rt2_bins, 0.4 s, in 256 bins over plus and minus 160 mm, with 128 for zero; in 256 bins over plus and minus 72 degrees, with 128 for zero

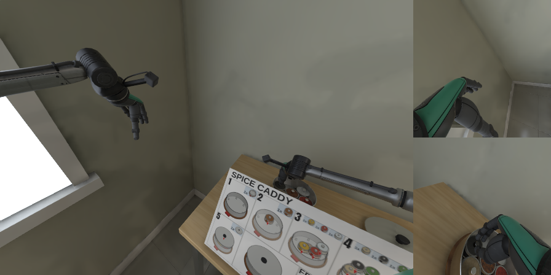R 483 -425 953, 5 -3 -100, 76 -65 6, 13, tips 15 31 124, 24 57 125, 6 61 126, -10 42 60, -22 41 55. L 554 150 1237, 0 0 -100, -100 0 0, 96, tips 15 12 123, 21 -106 124, 4 -106 125, -13 -107 122, -28 -104 102. Base. Camera 98 -14 1461, 84 -13 -53, -15 -99 0

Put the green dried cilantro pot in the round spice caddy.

0 99 120 183 128 128 146 220 128 129 128 128 130 128 128 128 128 128 128 131 128 128 130 128 128 128 128 128 128 0 128 128 128 128 128 128 128 128 128 128 128 128 128 128 128 128 128 128
